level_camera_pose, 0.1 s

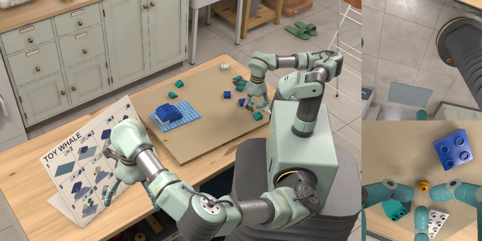R 331 1328 1505, 0 100 0, 73 0 68, 21, tips 0 -19 133, 16 9 133, -16 9 133. L -126 1054 813, 0 100 0, 10 0 99, 142, tips 0 82 147, 71 -41 147, -71 -41 147. Base. Camera 2253, 1 68 73, 100 -1 0
R583832626500600500573500568021t500500500i500500500m500500500 L468764453500600500510500599142t500500500i500500500m500500500 B500500500

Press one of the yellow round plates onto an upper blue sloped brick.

R583837627500600500573500569021
